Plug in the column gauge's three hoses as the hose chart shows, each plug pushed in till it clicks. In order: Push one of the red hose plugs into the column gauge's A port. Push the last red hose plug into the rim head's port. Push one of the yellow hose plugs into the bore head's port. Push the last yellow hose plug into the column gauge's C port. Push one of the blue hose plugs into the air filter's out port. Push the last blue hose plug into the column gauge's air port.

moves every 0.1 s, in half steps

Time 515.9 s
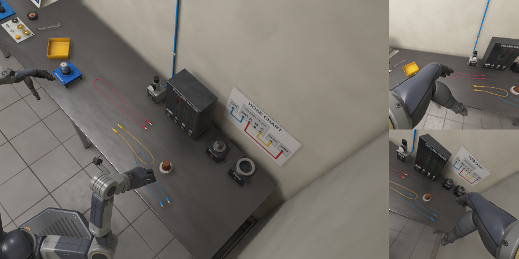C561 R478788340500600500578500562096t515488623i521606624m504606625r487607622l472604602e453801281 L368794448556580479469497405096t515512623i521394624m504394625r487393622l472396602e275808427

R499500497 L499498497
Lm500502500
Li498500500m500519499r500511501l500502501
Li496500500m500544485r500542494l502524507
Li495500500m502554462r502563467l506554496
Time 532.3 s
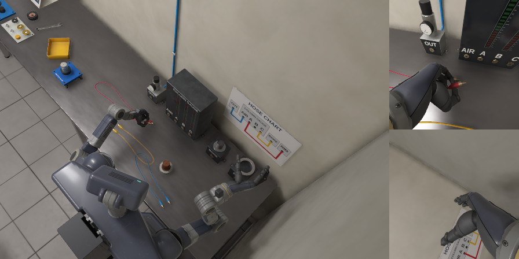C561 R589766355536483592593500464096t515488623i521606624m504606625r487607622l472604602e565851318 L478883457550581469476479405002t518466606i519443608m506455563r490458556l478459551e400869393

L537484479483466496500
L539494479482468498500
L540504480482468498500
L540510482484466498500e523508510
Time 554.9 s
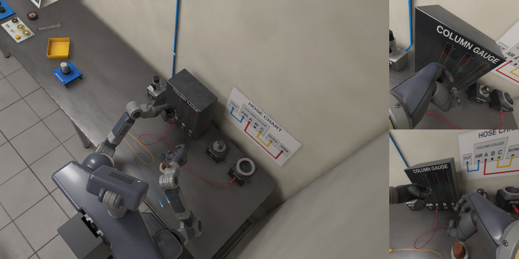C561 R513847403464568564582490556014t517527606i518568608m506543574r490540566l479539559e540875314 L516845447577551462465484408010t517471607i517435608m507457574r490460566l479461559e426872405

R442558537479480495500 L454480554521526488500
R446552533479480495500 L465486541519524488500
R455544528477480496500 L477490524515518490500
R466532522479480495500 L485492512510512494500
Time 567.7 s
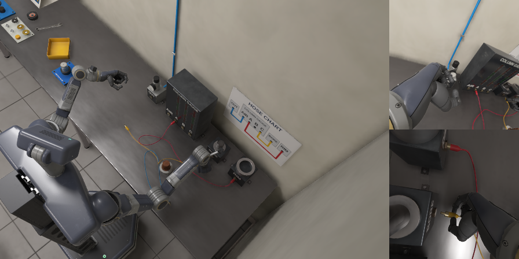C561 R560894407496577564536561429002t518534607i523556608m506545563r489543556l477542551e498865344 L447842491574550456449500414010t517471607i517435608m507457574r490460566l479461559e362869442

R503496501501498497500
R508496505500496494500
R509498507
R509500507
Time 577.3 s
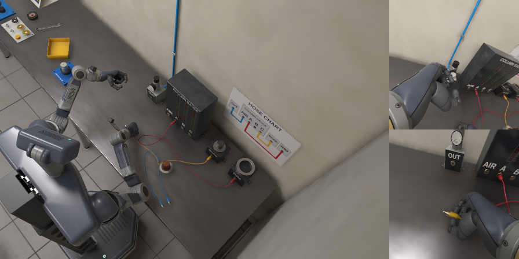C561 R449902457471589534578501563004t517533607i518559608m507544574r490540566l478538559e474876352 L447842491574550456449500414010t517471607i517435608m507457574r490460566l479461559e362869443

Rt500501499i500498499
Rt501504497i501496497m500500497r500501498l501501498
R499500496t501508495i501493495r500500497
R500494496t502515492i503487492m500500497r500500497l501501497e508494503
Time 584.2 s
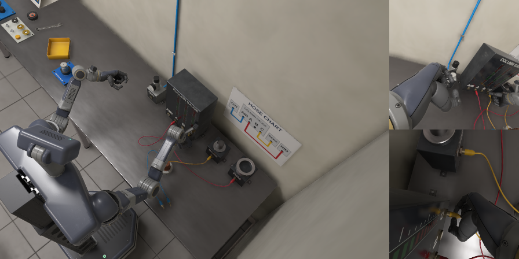C561 R534893445500568573549564441005t516533606i518561608m507545563r490543556l478542551e486866358 L447842491574550456449500414010t517471607i517435608m507457574r490460566l479461559e362869443

Rt500496500i499505500m500499505r500498504l501498502
Rt501498500m500500506r500499504l500499503
R499498496m500500506r500498507l501498506 L500498496t500503500i500497500
R495490493m500500506 L503500486
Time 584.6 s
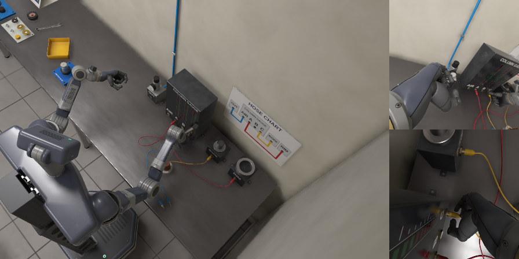C561 R534893445500568573549564441011t517529606i517566608m507544569r490541561l478540555e486866358 L447842491575550456449500414011t517472607i517434608m507457574r490460566l479461559e362869443

R493476488r500500503l500500503 L509504473503502503500
R488456475i500499500r500500502l500500502 L516508453504506505500
R485440461i500499500m500500501r500500502e509502486 L526512432507508506500
R487428445501500497500 L531516418507508508500
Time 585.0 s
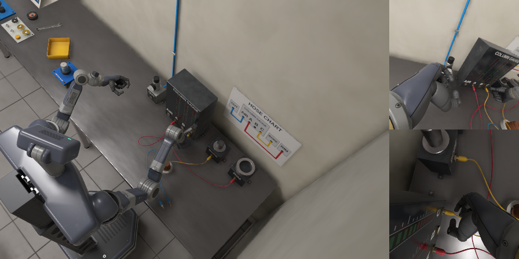C561 R532884440500568573549564441010t517529606i517565608m507544573r490540565l478539559e487866356 L450844482571553455446501416014t517474607i517432608m507457574r490460566l479461559e363872439

R491424431502500493500r500500501 L535520407507508508500
R496426422504500483500 L536520403507508506500
R503430418508502476500 L536520403507508506500e511520472
R506432416512504470500 L536522405505508509500
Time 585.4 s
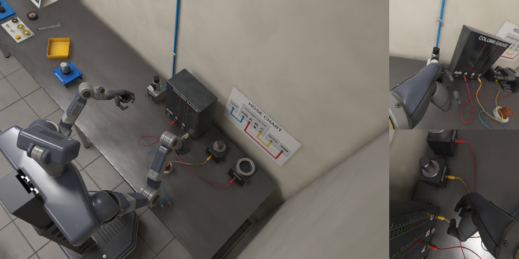C561 R531868423509565576556560442010t517529606i517565608m507544574r490540566l479539559e487871349 L458849461566560454441502419014t517474607i517432608m507457574r490460566l479461559e365877432

R510434415513506467500 L534522405505508509500
R512436414514506469500 L534522405507510506500
R515438415514504469500 L534524405507510506500
R517440414515504471500 L536524405507508508500
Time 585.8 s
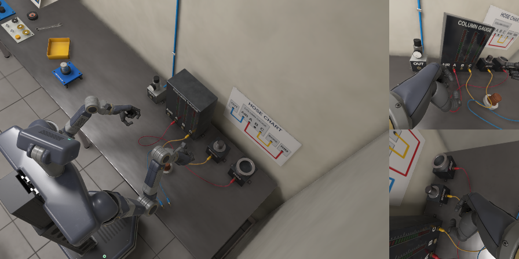C561 R535853405526552581567551446010t517529606i517565608m507544574r490540566l479539559e485877338 L466855440559565452436503423014t517474607i517432608m507457574r490460566l479461559e369881426

R519440416515502471500e491518454 L536524405507508508500e520506490
R521440415511500472500e496512456 L534524405507508508500e519504495
R521440415508498476500e499508464 L533524406507508508500e526502496
R522440417507496478500e508502469 L535524407507508508500e532500500
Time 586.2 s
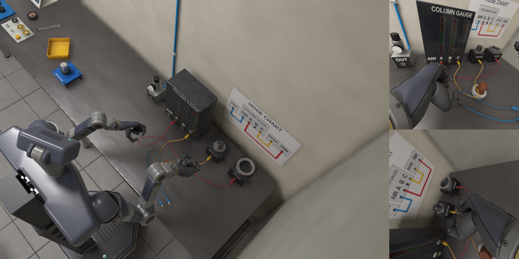C561 R540839386535539585577540450010t517529606i517565608m507544574r490540566l479539559e484880329 L473860420552571453431503428014t517474607i517432608m507457574r490460566l479461559e374883424

R524440416503494480500 L535526407507508508500e536498505
R525440415497494482500 L535528407507508508500e542494510
R525438415494492485500 L533528408507508508500e549492511
R526438417491490486500 L533530408507508508500e557490510
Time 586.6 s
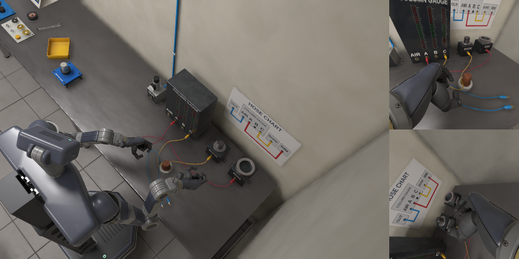C561 R546826368536535587584529454010t517529606i517565608m507544574r490540566l479539559e491876323 L481867399545577454427502432014t517474607i517432608m507457574r490460566l479461559e384881426

R528438416487490488500 L533530408507508508500e562486506
R528438416485490489500 L533530408507508508500e567482502
R526438417483490489500 L534532410507508508500e571482494
R524442422483490489500 L534536410507508508500e570482488
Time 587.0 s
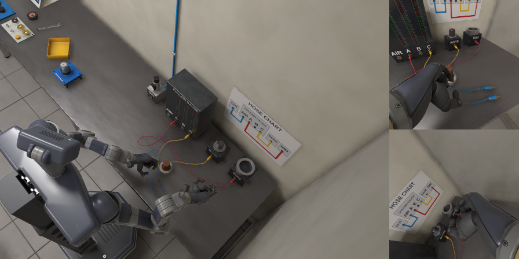C561 R552813349532542585589516458010t517529606i517565608m507544574r490540566l479539559e504865314 L489874379537582456423501437014t517474607i517432608m507457574r490460566l479461559e399878426

R523446431483490489500e536446431 L532538411507508508500e570480482
R517456444483492489500e519456422 L531540413507508508500e565480475
R511466455485494489500e507470433 L529544418507508506500e559482469
R506476472491496488500e498484456 L524542435507508506500
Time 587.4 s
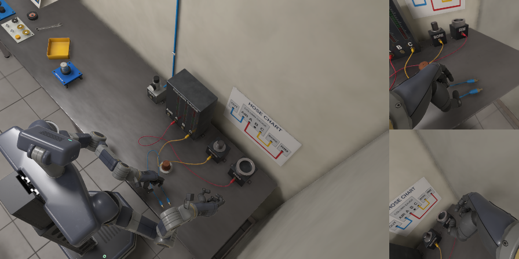C561 R557804336530550581593504463010t517529606i517565608m507544574r490540566l479539559e509855299 L497884360529587459419500442014t517474607i517432608m507457574r490460566l479461559e414873420

R502484484497498493500e494494474 L517538455505508507500
R500492494499498496500e496500489 L510528475504506505500
Re499502496 L504520488503504503500
L500510494
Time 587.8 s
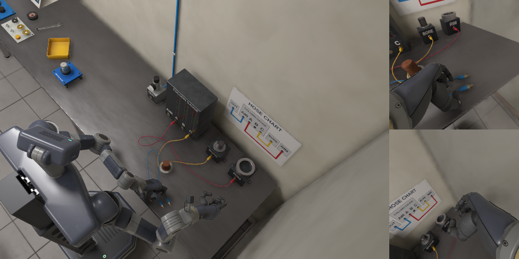C561 R558802334531550581593500465010t517529606i517565608m507544574r490540566l479539559e509854296 L499891353523589462416499445014t517474607i517432608m507457574r490460566l479461559e419871417

hold
hold
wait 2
R494498502 L497498503
R493498505 L495498504
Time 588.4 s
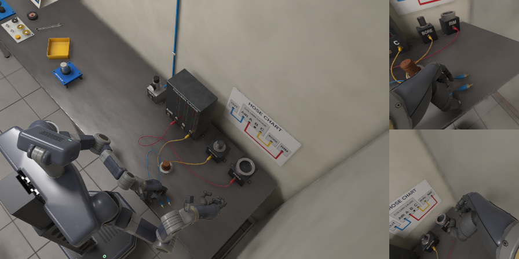C561 R557802334531550581593500464010t517529606i517565608m507544574r490540566l479539559e509854296 L499891353523589462416499446014t517474607i517432608m507457574r490460566l479461559e419871417

hold
hold
hold
L500504496
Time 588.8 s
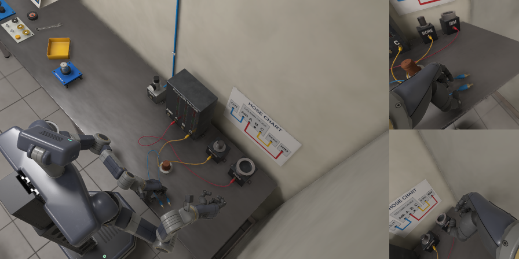C561 R557802334531550581593500464010t517529606i517565608m507544574r490540566l479539559e509854296 L499891353523589462416498446014t517474607i517432608m507457574r490460566l479461559e418871417

L503512492
L508518488500502500500
L509524484
L509528484500502500500
